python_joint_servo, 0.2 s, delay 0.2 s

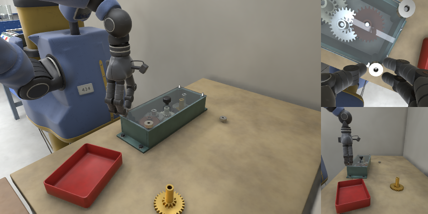R joints 149 33 -111 134 -65 44 -100, 477 -98 927, 0 -1 -100, 37 -93 1, 29, tips 0 -26 177, 15 25 178, -15 25 179. Torso joints 353. Base. Camera 1000 -501 1283, -58 65 -48, 74 67 0
arm.servo_j([2.596, 0.574, -1.942, 2.333, -1.132, 0.762, -1.753])
arm.gripper.move(0.029)
arm.move_thumb(0.000, -0.026, 0.177)
arm.move_index(0.015, 0.025, 0.178)
arm.move_middle(-0.015, 0.025, 0.179)
torso.move(0.353)
base.move(0.000, 0.000, 0.000)

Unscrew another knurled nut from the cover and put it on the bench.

arm.servo_j([2.577, 0.582, -1.920, 2.332, -1.151, 0.755, -0.968])
arm.move_thumb(0.000, -0.026, 0.176)
arm.move_index(0.015, 0.024, 0.178)
